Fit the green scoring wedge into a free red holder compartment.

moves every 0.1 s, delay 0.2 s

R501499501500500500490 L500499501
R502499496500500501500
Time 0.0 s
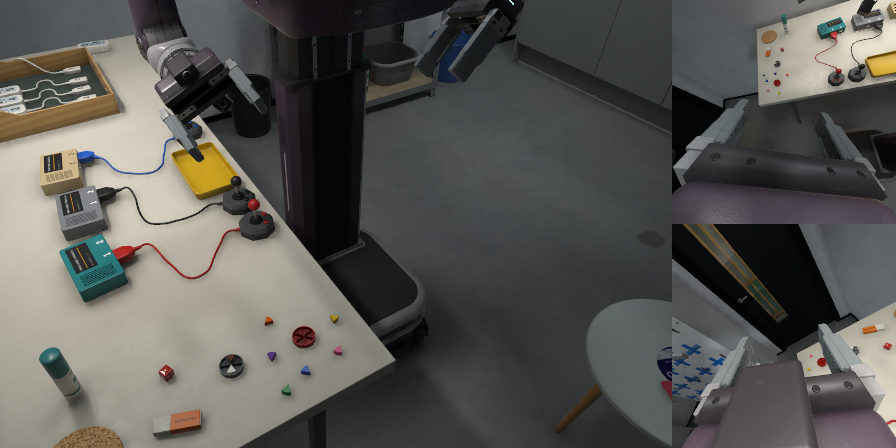C542 R467586389554518418421544457094e438507441 L538579418442568455471534589094e566486488

R505500488501501503482 L501499501
R509504477502501505500
R512510467503502507490
R515517461504502509500
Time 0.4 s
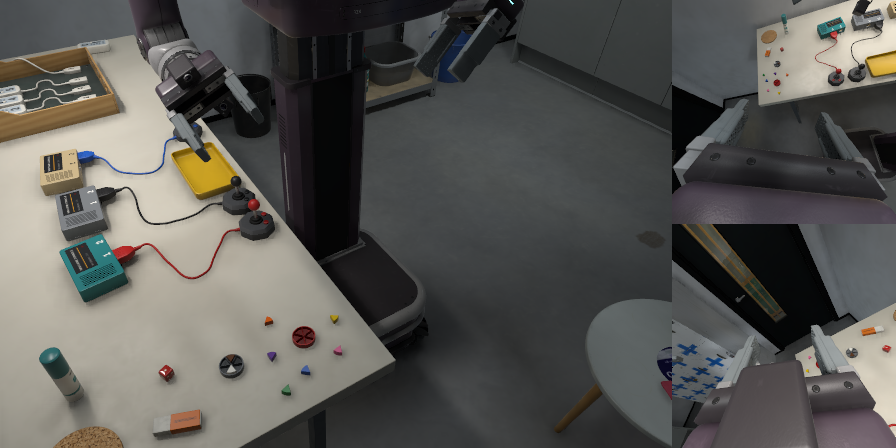C542 R468587385553520418419542458075e440506440 L538579417442568455471534589094e566486488

R515524458505503511490
R514532459505503512500
R513537463505502512490 L500499502
R512541467506502512500
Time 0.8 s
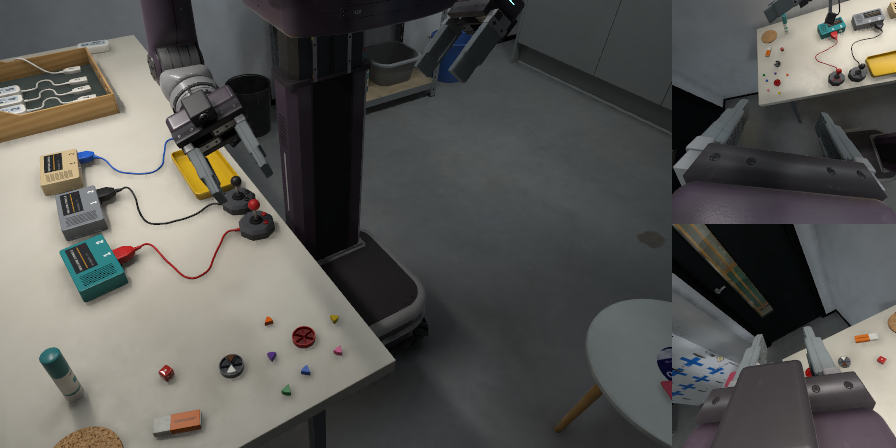C542 R475598366547533418413532463055e453510427 L538579417442568455471534589094e566486488

R511545470506503512490
R509548473506503512500
R508550476506502511490
R506551479506501511500
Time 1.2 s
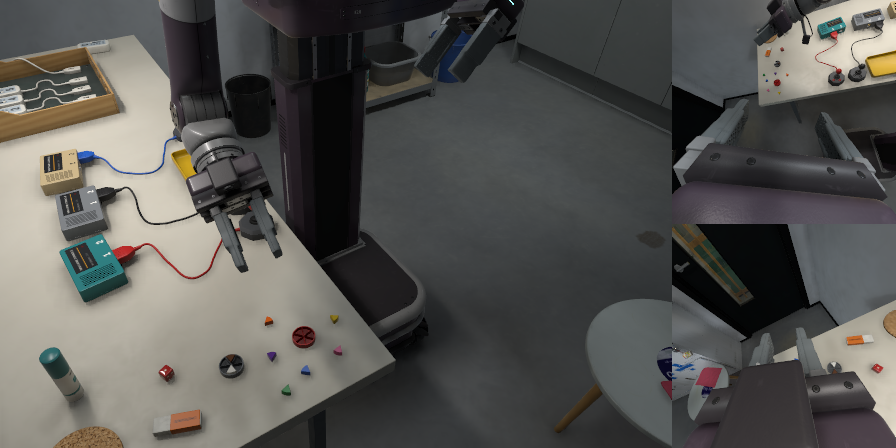C542 R480617352539547420408520467035e462523418 L538579417442568455471534589094e566486488

R505552483506501512500
R504549486506502511500
R503544490506502510500
R501536493505501508500
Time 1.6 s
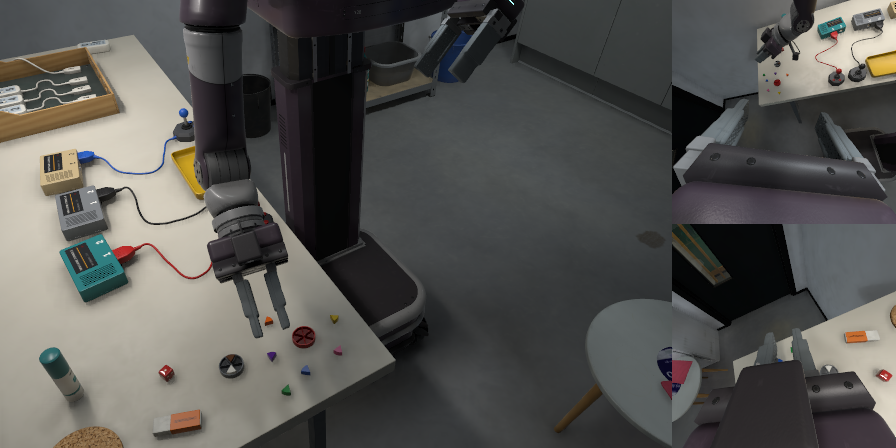C542 R483639343530558425405508469025e468540413 L538579417442568455471534589094e566486488

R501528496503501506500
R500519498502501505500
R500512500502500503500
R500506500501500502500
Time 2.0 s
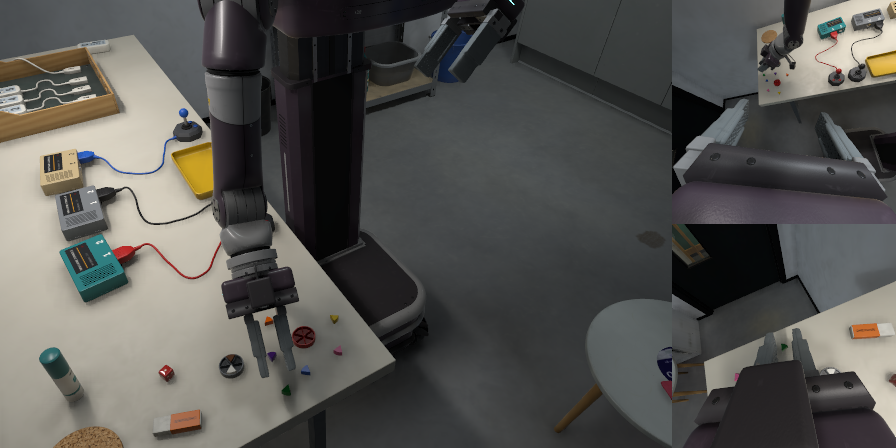C542 R483652341524565428405501470025e472550412 L538579417442568455471534589094e566486488

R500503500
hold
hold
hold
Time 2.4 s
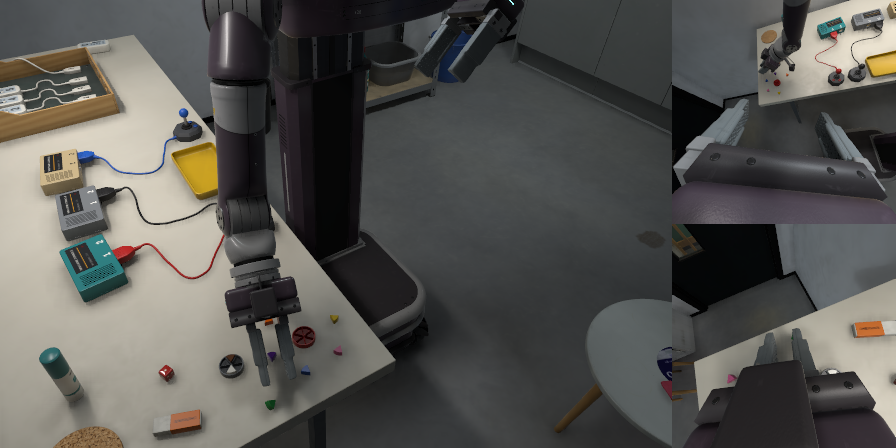C542 R483654340523566428405500470025e472552412 L538579417442568455471534589094e566486488

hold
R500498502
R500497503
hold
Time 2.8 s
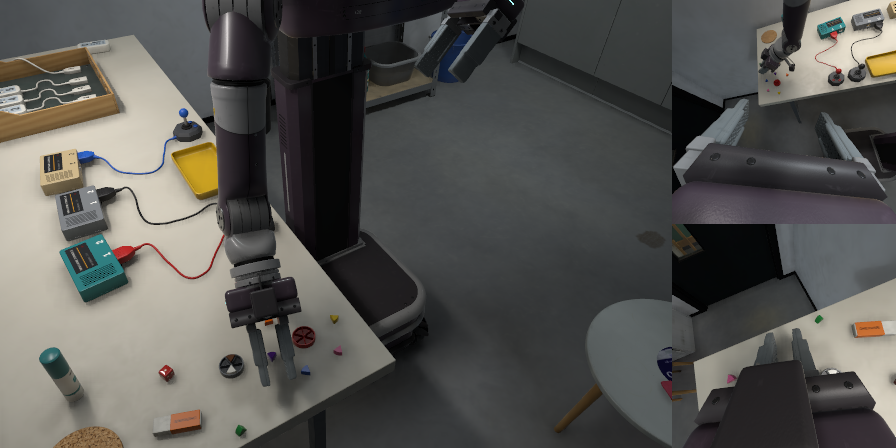C542 R483654340523566428405500470025e472552412 L538579417442568455471534589094e566486488

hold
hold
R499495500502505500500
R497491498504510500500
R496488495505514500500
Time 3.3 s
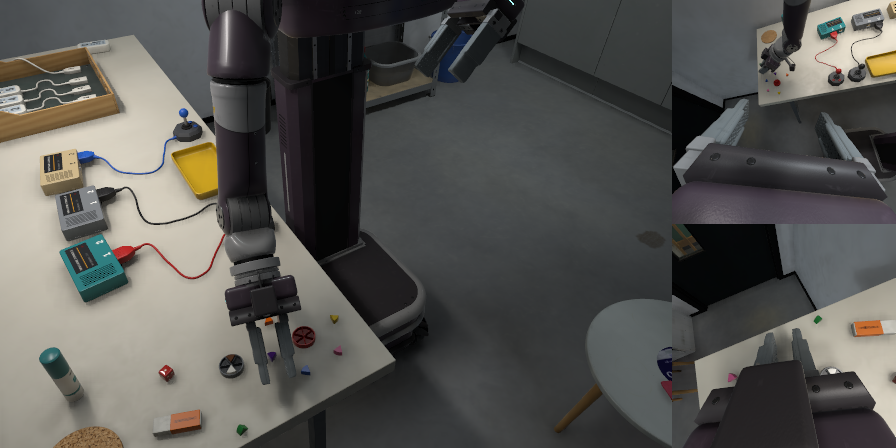C542 R483654341522566428404500470025e473551412 L538579417442568455471534589094e566486488

R495488494506517499500
R493488493506518499500
R492489492505518500500
R491490491504518500500
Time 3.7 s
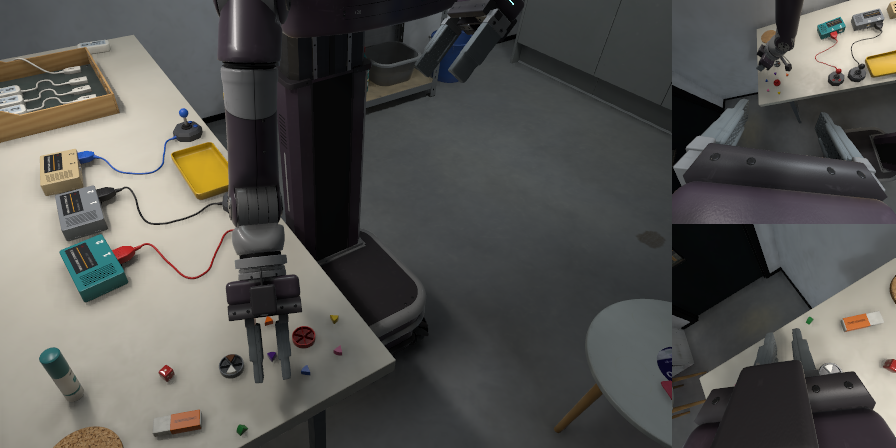C542 R481649338508572431400503492025e478545411 L538579417442568455471534589094e566486488

R491490490503519500500
R491491491503519501500
R491492492503519501500
R490493492502519501500
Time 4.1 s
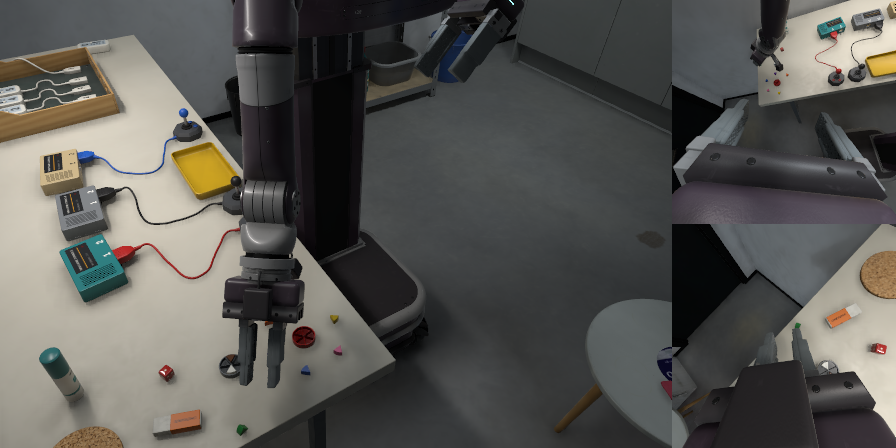C542 R477646334490575435402503518025e482543409 L538579417442568455471534589094e566486488

R490494492502519501500
R490495492501519502500
R491496493500518502500
R492497494500516501500
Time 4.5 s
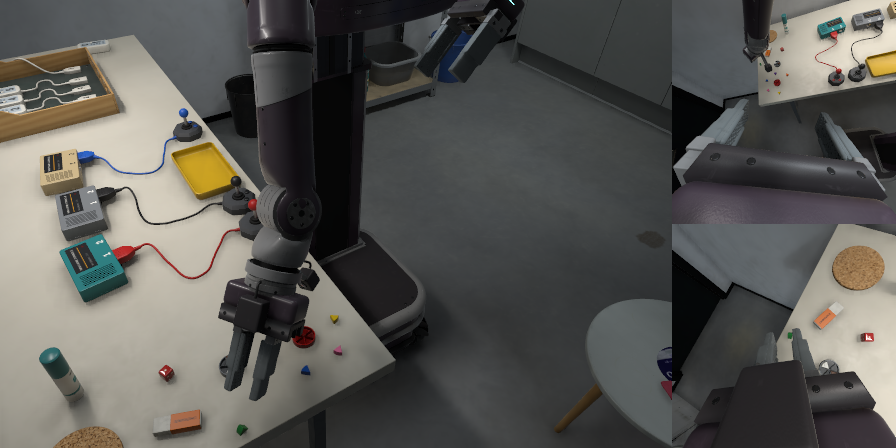C542 R473644329473577443410501544025e486544406 L538579417442568455471534589094e566486488

R493497495500514501500
R495498497499510501500
R498499498499507501500
R499499500
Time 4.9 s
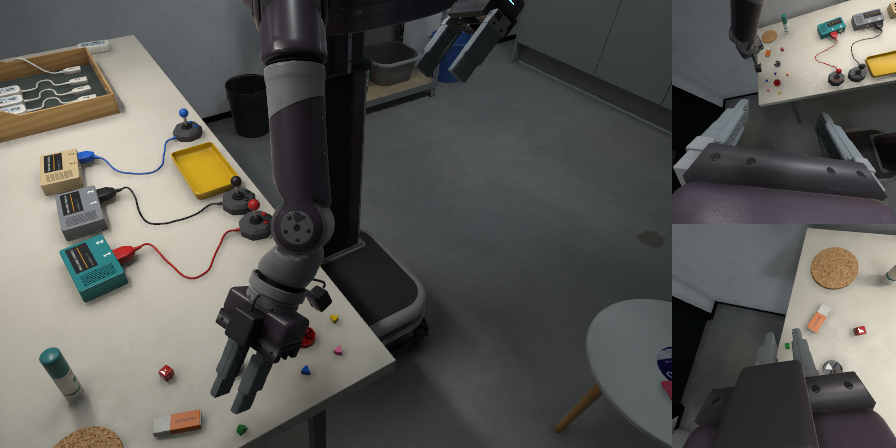C542 R470643326460577450422500563025e488551406 L538579417442568455471534589094e566486488

hold
hold
hold
R500500502 L500501502
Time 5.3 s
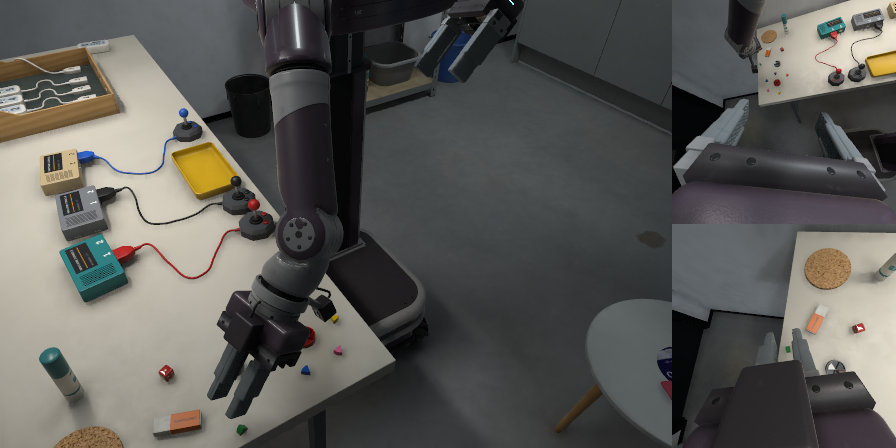C542 R470643325457576452425499566025e488553406 L538579417442568455471534589094e566486488

R500507502e500510500 L500508502e500510499
R500516501e500519500 L501517501e500518499
R501522501e500525500 L501522501e500524499
R501522501e500525500 L500522501e500524499
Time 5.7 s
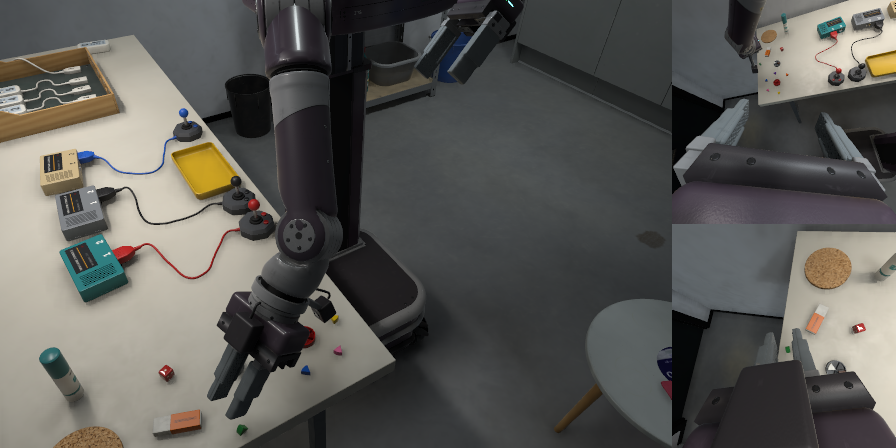C542 R469645326457576451425500566025e488555406 L538580418442568455471534589094e566487488

R500518501e500521500 L500519502e500522500
R500511502e501514500 L500513502e500515500
hold
hold
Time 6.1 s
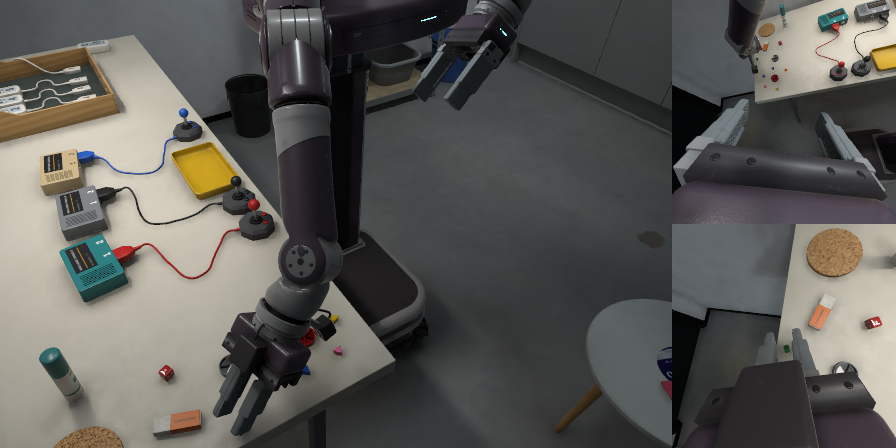C542 R470655325457576451425499566025e488566406 L538591417442568455471534589094e566498488

L501499502
hold
hold
R501503502500501500497
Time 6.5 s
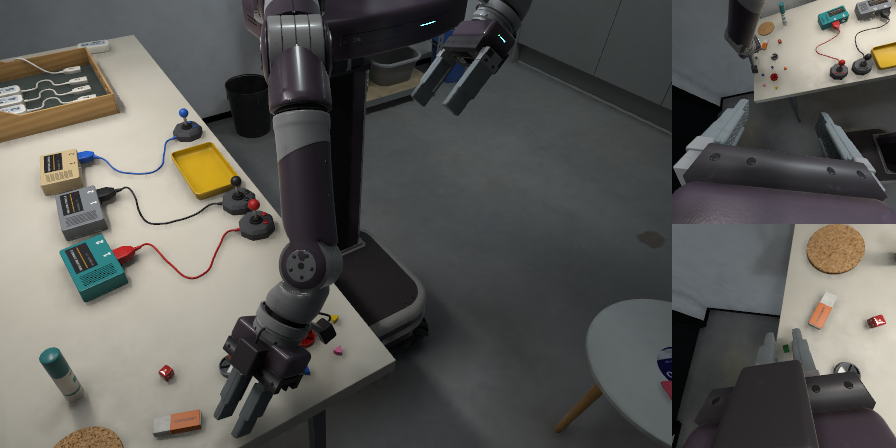C542 R470655325457576451425499566025e488566406 L538591417442568455471534589094e566498488

R502506502499502500500
R501507502499501500497
R501506502500500500496
R500505502500500500500
R500502501
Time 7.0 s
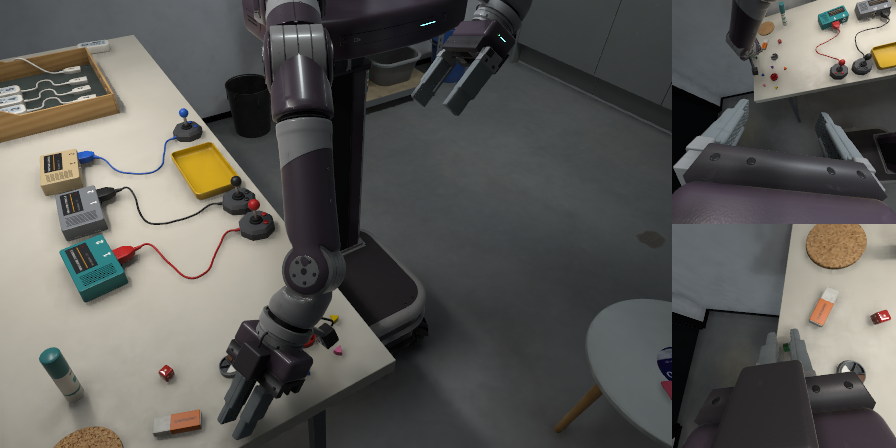C542 R470658326456576452426500567018e489570407 L538591417442568455471534589094e566498488

hold
hold
hold
R500498502500500500497
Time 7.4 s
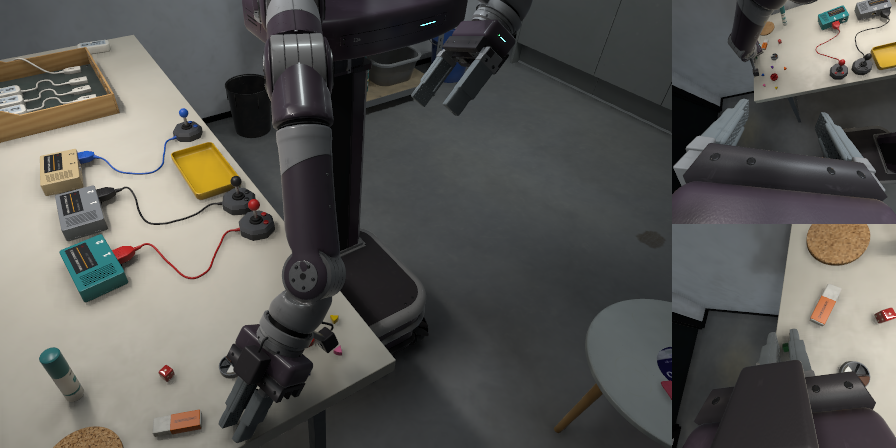C542 R470660325456576452426500567018e489572408 L538591417442568455471534589094e566498488

hold
R500499502500500500497
hold
R500498502500500500497
hold
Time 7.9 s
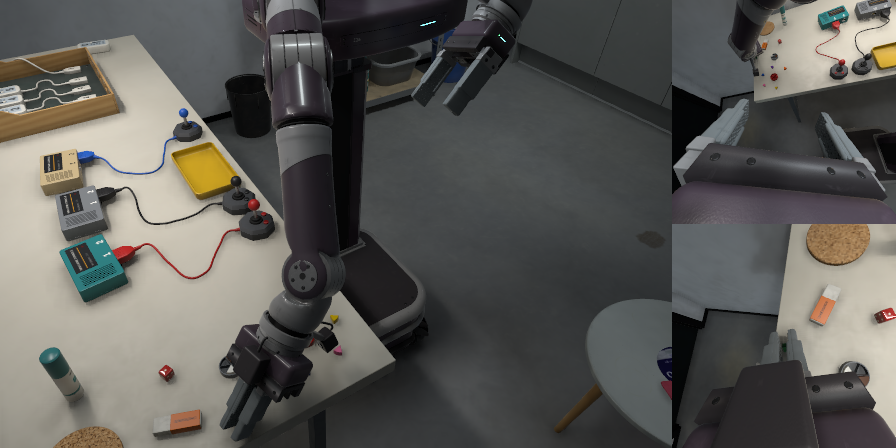C542 R470660326456576452426500567013e489572408 L538591417442568455471534589094e566498488

R501498502500500500497
hold
hold
hold
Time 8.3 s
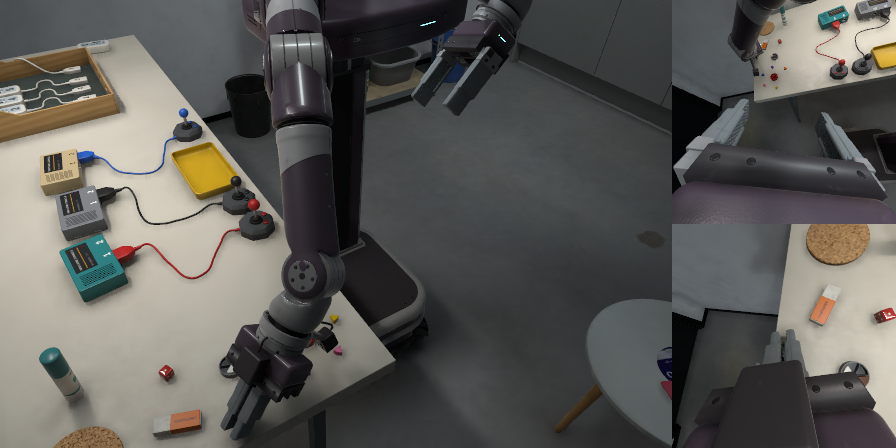C542 R470660326456576452426500567009e489572408 L538591417442568455471534589094e566498488

R500496501500497502500
R501493502500494504500
R502491503501491506500
R504490505503488508500
R505491508504486509500
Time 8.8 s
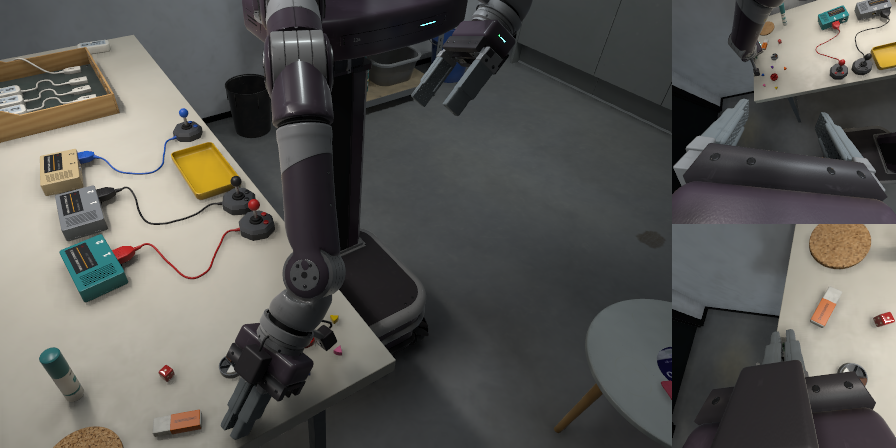C542 R470658326456575450422497563008e489568407 L538591417442568455471534589094e566498488

R506492509504486509500
R507494510504487509500
R507495511503487509500
R507497511503487510500
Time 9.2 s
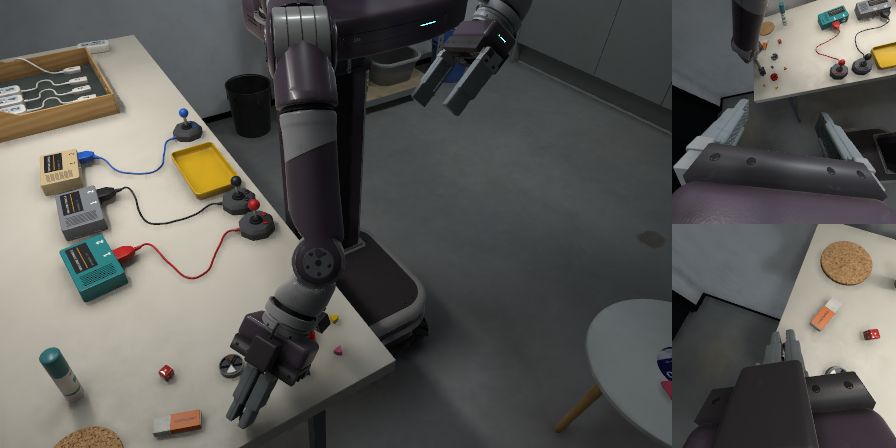C542 R472655328457572445413483545008e491561406 L538591417442568455471534589094e566499488

R506499511504487510500
R506500511504487510500
R506501511503487510500
R506503510503487511500
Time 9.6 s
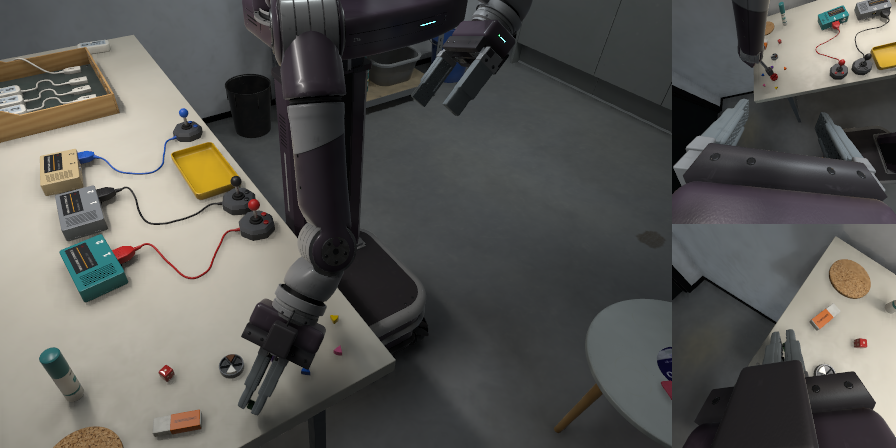C542 R475655332459569441409468526008e493557406 L538591417442568455471534589094e566499488

R506505509503487511500
R505506508503489510500
R504506506502491508500
R502504504501494506500
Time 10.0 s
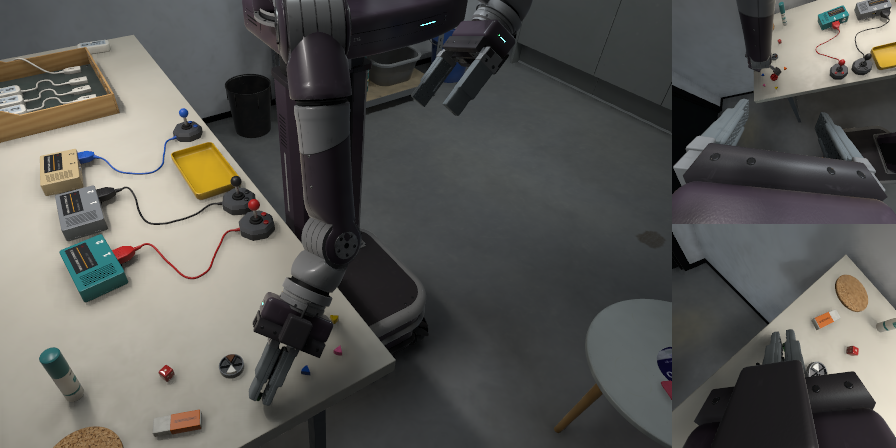C542 R477657336460565436412453507008e495558407 L538591417442568455471534589094e566499488

R501502502501496504500
R501501501500497502500
R501500501500498501500
R500499502
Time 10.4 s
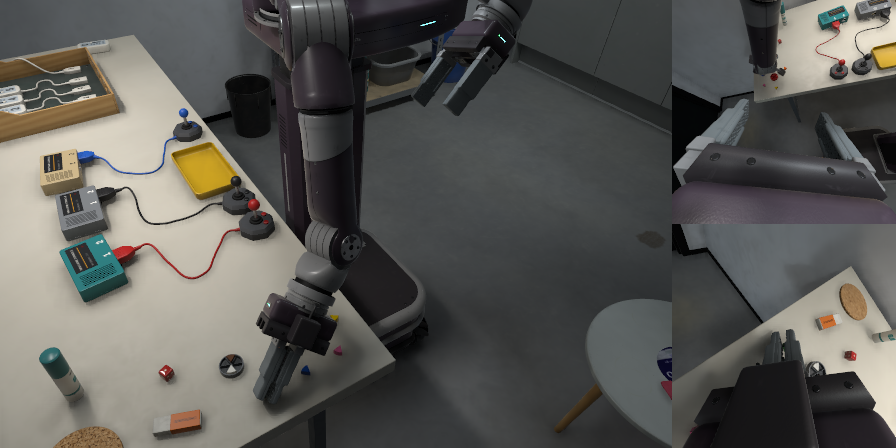C542 R478659337460564434416446499008e495560407 L538591417442568455471534589094e566498488

hold
hold
hold
R500499501500500498504
R500498501500500497500
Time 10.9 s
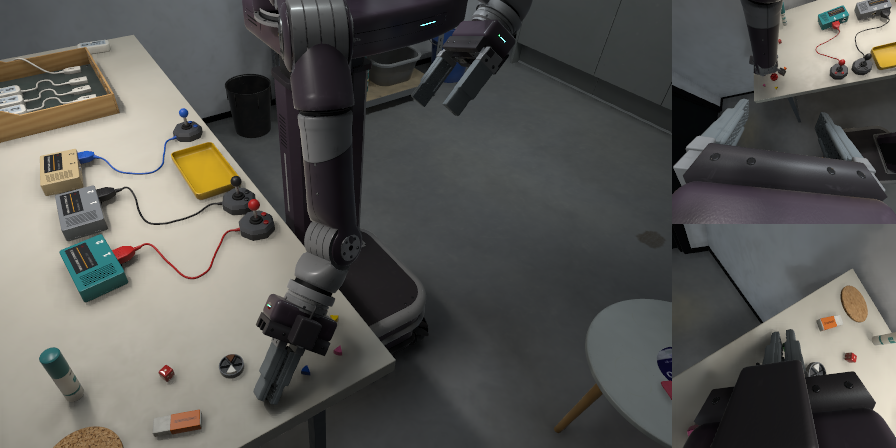C542 R478660337461564433416446498008e495560407 L538591417442568455471534589094e566499488

hold
R500499501500500499500
R501499501
R502499501
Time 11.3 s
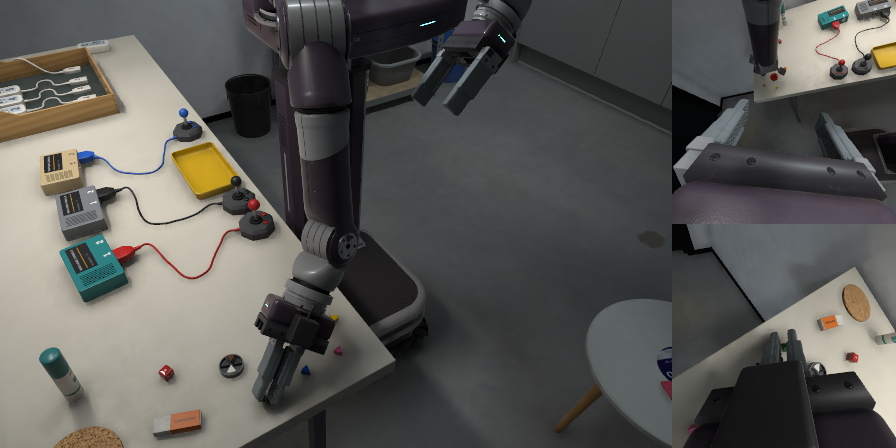C542 R478659337463565434414448498012e494559407 L538591417442568455471534589094e566499488

R503498501
R503498501
R503498501
hold
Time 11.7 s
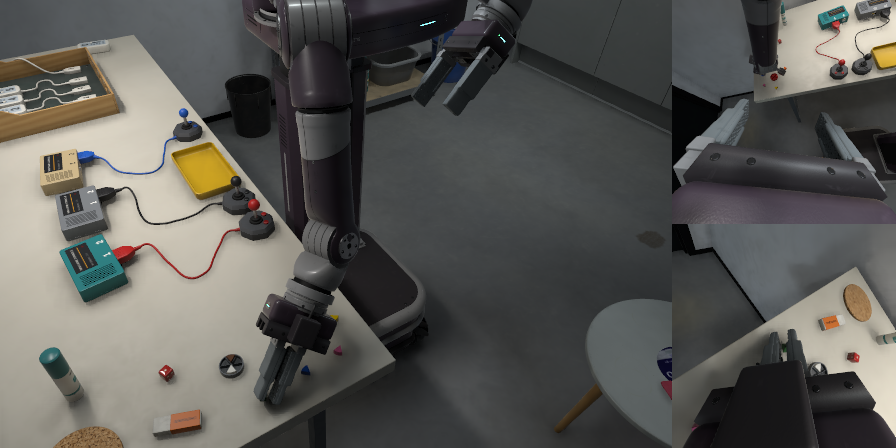C542 R479659337463565434414449498012e495559407 L538591417442568455471534589094e566499488

R503498502
R503498502
R503498501
R503498501
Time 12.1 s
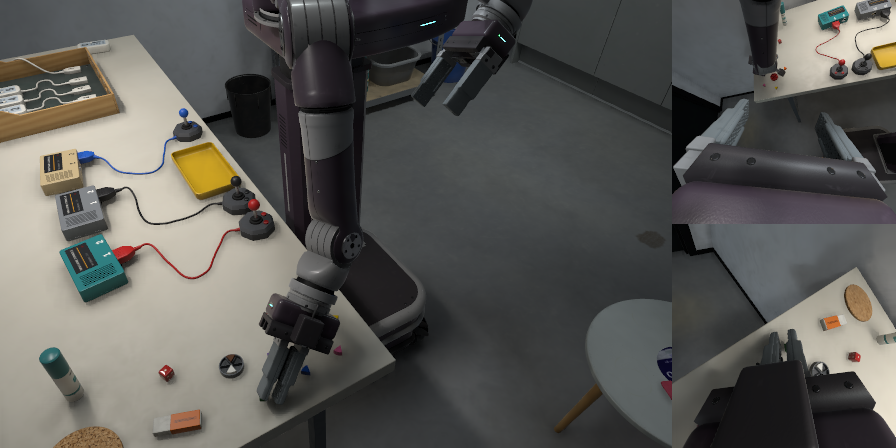C542 R480659337463565434414449498012e495559407 L538591417442568455471534589094e566498488

R503498501
R503497501
R502494501499500497500
R501492502497499493504
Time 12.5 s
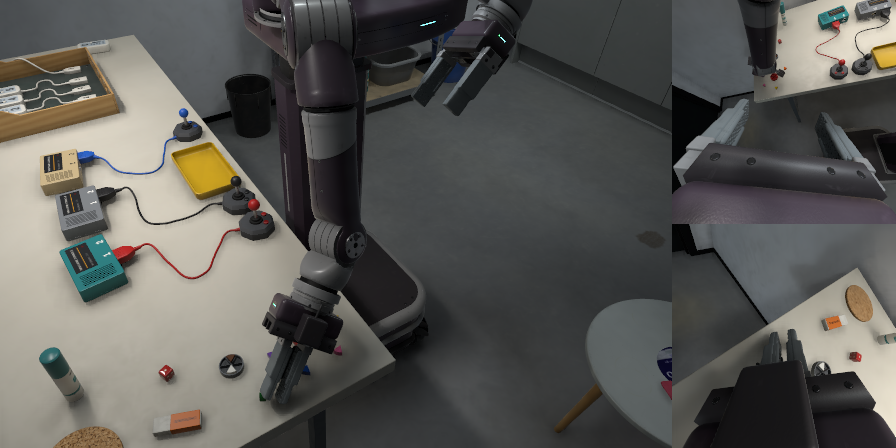C542 R481659337463565434414449498012e496559407 L538591417442568455471534589094e566499488

R499492503496499488500
R498491503495499484506
R497492503495498482500
R497494503496498482503
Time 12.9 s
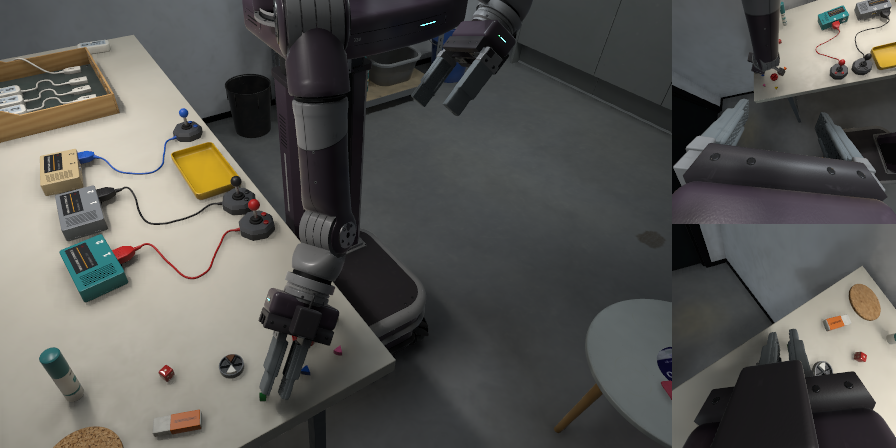C542 R481656337474566430407463499023e492553407 L538591417442568455471534589094e566499488

R497496503497498481500
R497496503498498481500
R497498504499499484500
R497499503499499487500
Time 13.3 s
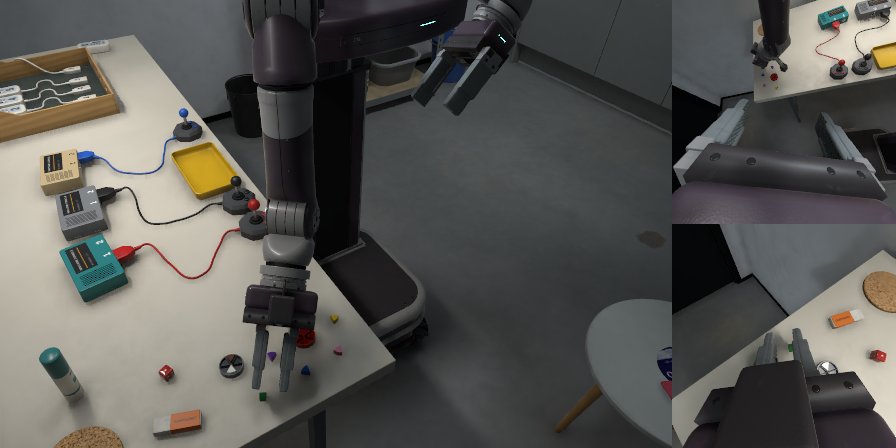C542 R480655338491567427401485499026e485550406 L538591417442568455471534589094e566499488

hold
hold
hold
hold
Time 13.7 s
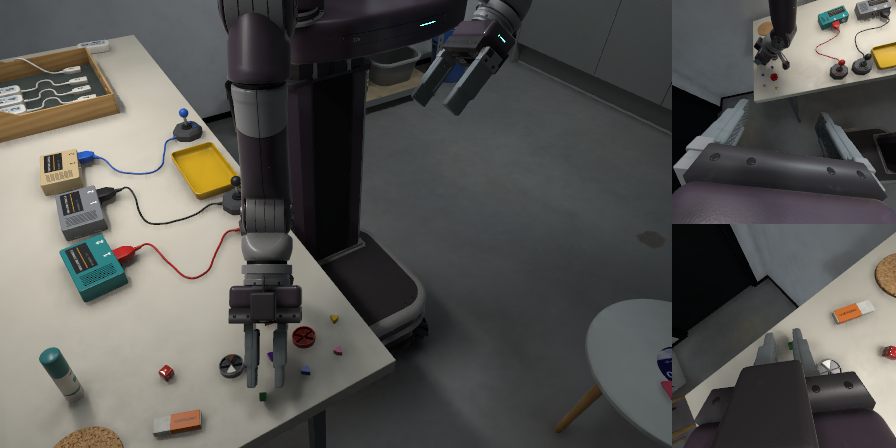C542 R479654339501567426400500498026e478550407 L538591417442568455471534589094e566499488

R498501499502498499500
R495504498505497499497
R495507498505498500500
R497508499504499500497
R499506500
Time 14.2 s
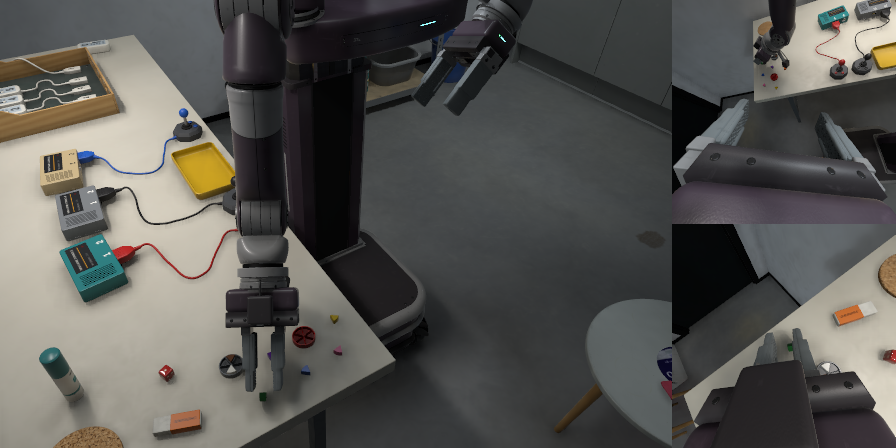C542 R478656338504570429400501495022e476551406 L538591417442568455471534589094e566499488

R500504501
hold
R501500502
R500499502500500500497
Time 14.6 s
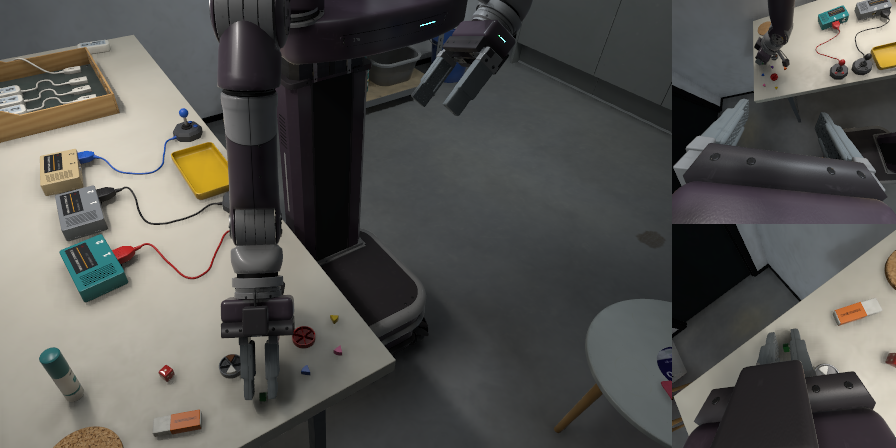C542 R477659337504572431400501495020e476553406 L538591417442568455471534589094e566499488

hold
R500498501500500500497
hold
R501499501500500500497
